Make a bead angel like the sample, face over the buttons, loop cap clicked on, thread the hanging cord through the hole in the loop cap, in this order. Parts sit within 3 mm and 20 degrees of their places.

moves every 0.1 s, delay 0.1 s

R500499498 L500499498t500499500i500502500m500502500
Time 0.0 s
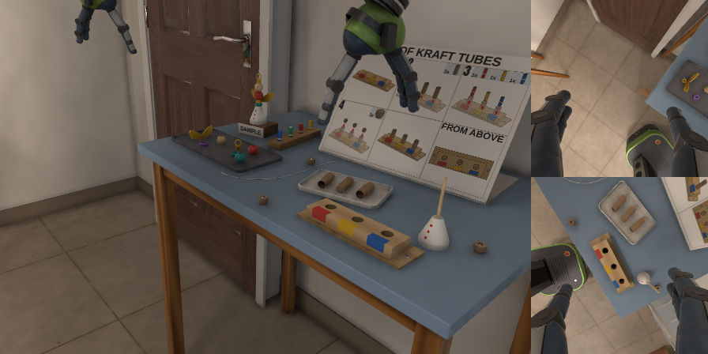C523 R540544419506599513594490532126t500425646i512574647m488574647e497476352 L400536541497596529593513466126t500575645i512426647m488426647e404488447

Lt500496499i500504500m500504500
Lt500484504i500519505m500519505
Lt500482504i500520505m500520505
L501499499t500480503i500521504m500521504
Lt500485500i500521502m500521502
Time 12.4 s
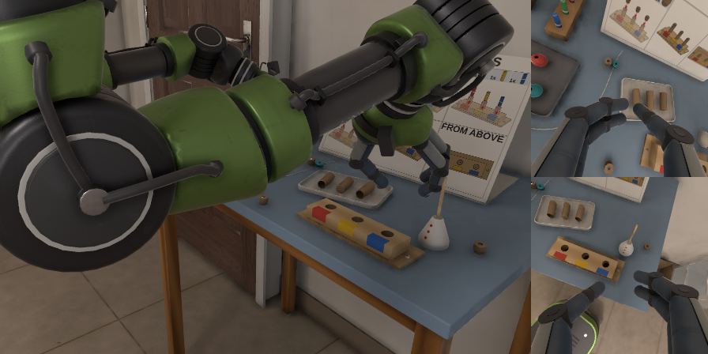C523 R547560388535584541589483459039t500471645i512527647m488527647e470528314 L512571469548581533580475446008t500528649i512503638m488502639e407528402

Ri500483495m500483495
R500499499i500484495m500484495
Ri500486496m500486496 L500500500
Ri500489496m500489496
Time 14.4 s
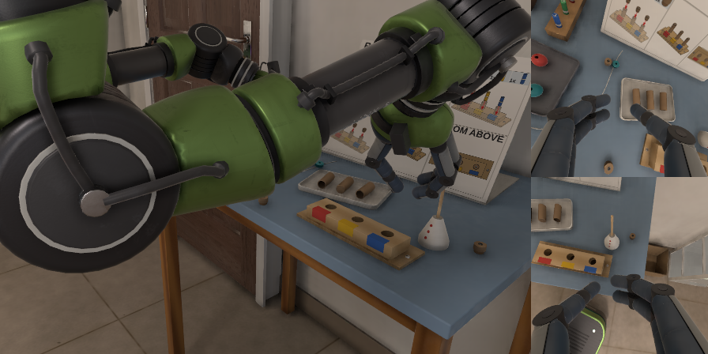C523 R552560382537588531580487441015t500465645i512497639m488497639e471527314 L512571469548581533580475446028t500524646i512479646m488479646e407528402

R528499494495520504500
R529499494495520505500
R529499494495520505500
R529499493496519505500
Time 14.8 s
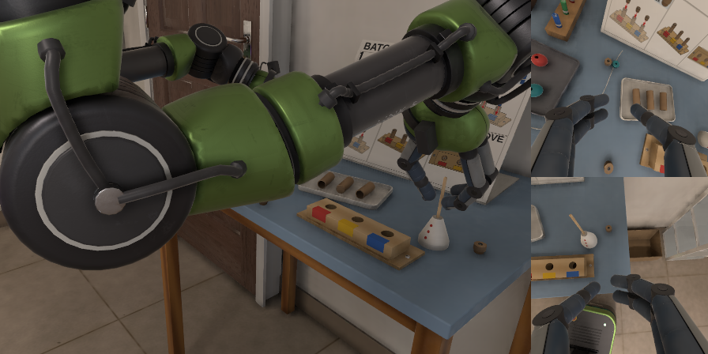C523 R560560374535591520564492424015t500465645i512497639m488497639e474527314 L512571469548581533580475446030t500524646i512477646m488477647e407528402

R529500493496519506500
R530499493496520506500
R530499493497520506500
R529499493497520506500
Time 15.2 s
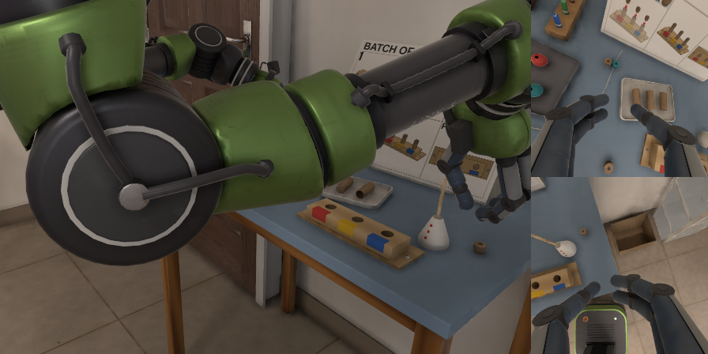C523 R567560366530595512544497410015t500465645i512497639m488497639e478526314 L512571469548581533580475446030t500524646i512477646m488477647e407528402

R529499493498520506500
R529499494498519506500
R526500493498517506500
R521499495499513505500
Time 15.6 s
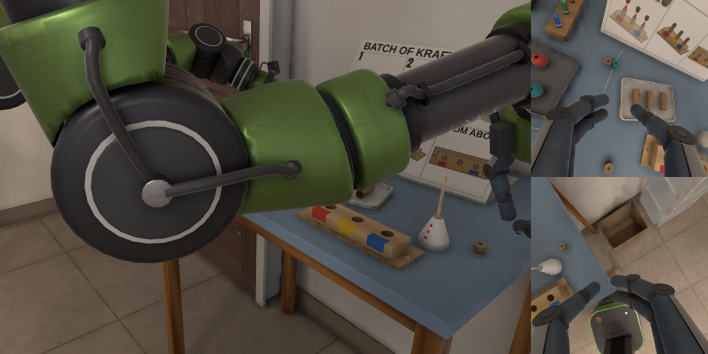C523 R575560357524597507519503402015t500465645i512497639m488497639e484525314 L512571469548581533580475446030t500524646i512477646m488477647e407528402

R512499496499508503500
R505499498
hold
hold
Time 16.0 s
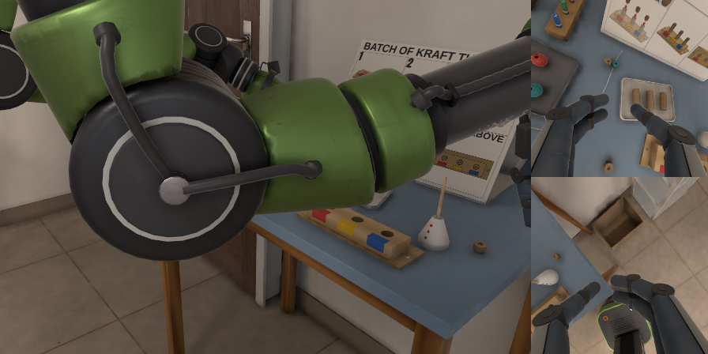C523 R577560354522597507512504401015t500465645i512497639m488497639e485524313 L512571469548581533580475446030t500524646i512477646m488477647e407528402

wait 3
L499500500
hold
hold
L499499499
hold
hold
B500501501
B499506507
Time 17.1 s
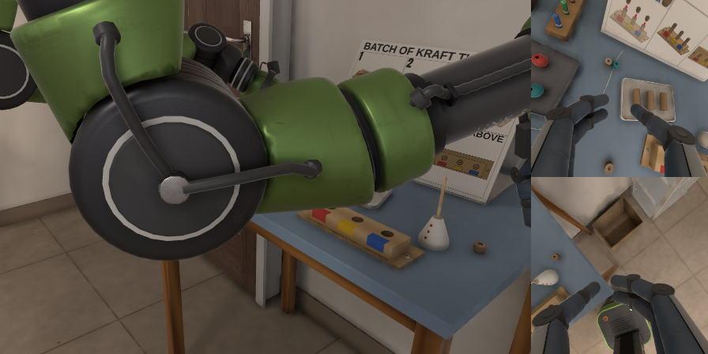C523 R577560354522597506512504401015t500465645i512497639m488497639e485524313 L512571469548581533580475446030t500524646i512477646m488477647e407528402

B498516519
B496528532
B494538545
B492548556
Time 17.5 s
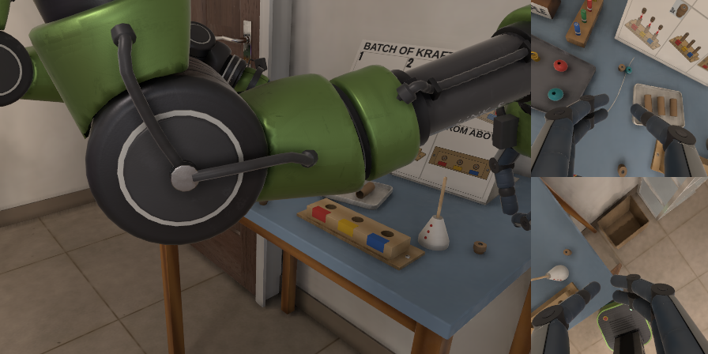C523 R574561367521597508517505402015t500465645i512497639m488497639e484524322 L503570478546581536583476450030t500524646i512477646m488477647e401528407

B491555565
B490561571
B488564575
B488565577
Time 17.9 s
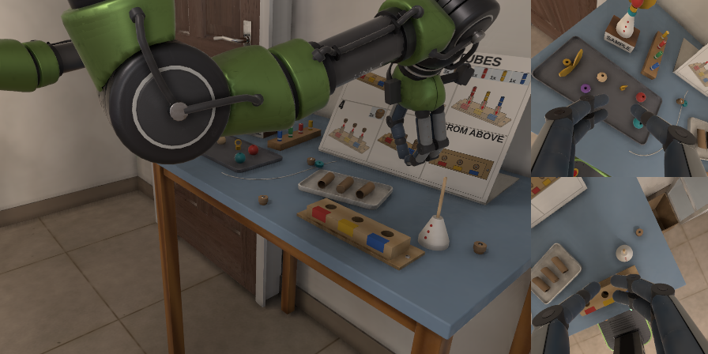C523 R554560416519597511535504406015t500465645i512497639m488497639e474524354 L464571512539582543591475466030t500524646i512477646m488477647e377528422

B488563576
B489560572
B490555565
B492548557
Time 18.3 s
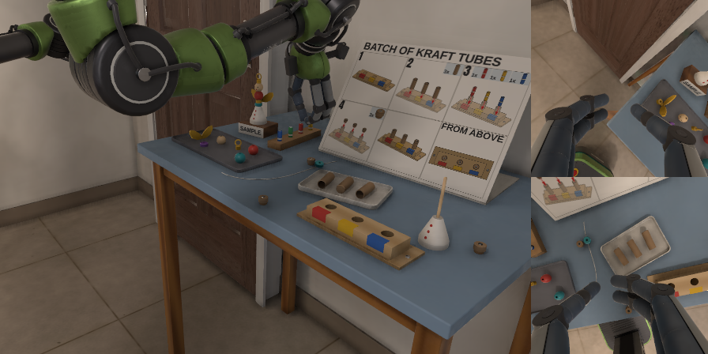C523 R519560466517597515555504416015t500465645i512497639m488497639e455524388 L410571540528581551596475487030t500524646i512477646m488477647e346528433

B494539546
B496528534
B498517520
hold
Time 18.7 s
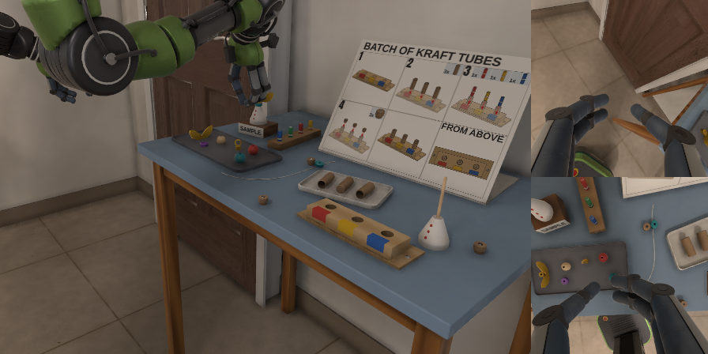C523 R489560495515597517567503426015t500465645i512497639m488497639e438524409 L370571552521581554597474501030t500524646i512477646m488477647e323528436

hold
hold
hold
hold
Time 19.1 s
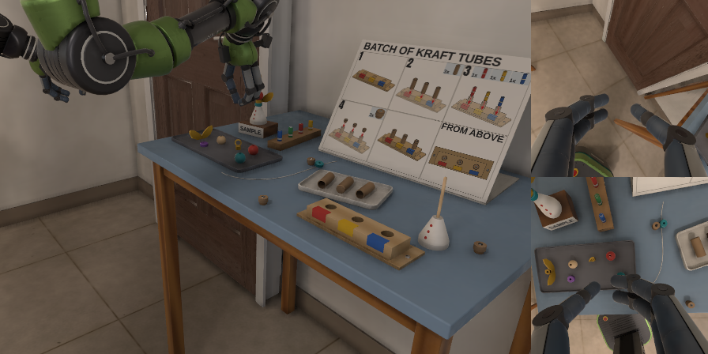C523 R490560496514597518567504426015t500465645i512497639m488497639e438524409 L370570551520581555597475502030t500524646i512477646m488477647e323528436

R506502499500506502500
R516505497500511504500
R525509495500516506500
R529510495500519507500
